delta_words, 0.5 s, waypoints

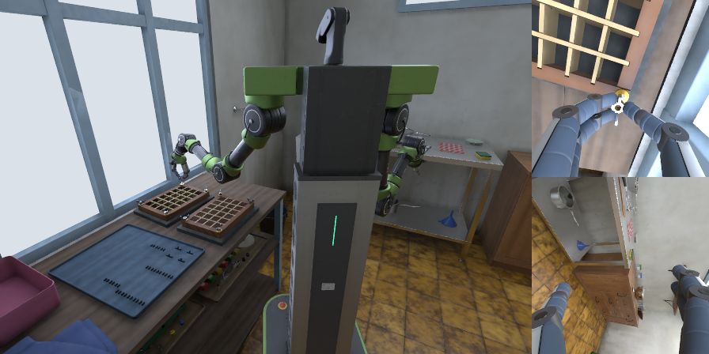R 822 496 1341, 71 28 65, 20 -96 19, 126, tips 0 -75 146, 12 74 147, -12 74 147. L -489 621 1420, 0 100 -1, -94 1 33, 7, tips 0 12 145, 12 -12 146, -12 -12 146. Base. Camera 721, 0 40 92, 100 1 0

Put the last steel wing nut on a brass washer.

R away 1i500500500m500500500 L left 5 down 14 away 1 tipright 1 close 7t500495498i500503499m500504499 B500500500
